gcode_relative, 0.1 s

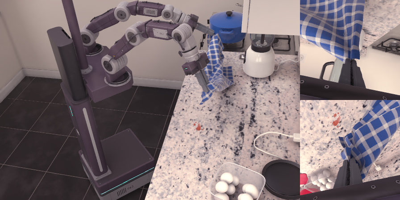R 270 -706 240, 17 -42 -89, 96 26 6, 5. L 600 -310 232, 66 -60 -45, 67 74 0, 2. Camera -449 -1647 1139, 33 71 -62, 87 -49 -10

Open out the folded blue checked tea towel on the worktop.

T1 G91 G1 X0.0 Y0.0 Z0.0 A0.0 B0.0 C0.0 S0.0
T2 G91 G1 X0.0 Y0.0 Z0.0 A0.0 B0.0 C0.0 S4.8
